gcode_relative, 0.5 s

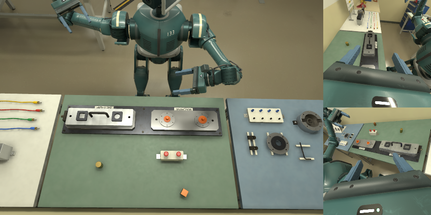R 204 -362 423, 65 52 -56, 53 -83 -16, 87. L 463 84 369, -7 -92 -39, -99 12 -10, 92. Base. Camera 928 2 1099, -43 2 -90, -1 100 3

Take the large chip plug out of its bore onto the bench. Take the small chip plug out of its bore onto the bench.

T1 G91 G1 X51.6 Y73.0 Z-48.2 A-4.0 B4.3 C0.0 S45.9
T2 G91 G1 X5.8 Y32.8 Z-39.4 A7.5 B6.3 C17.5 S46.3
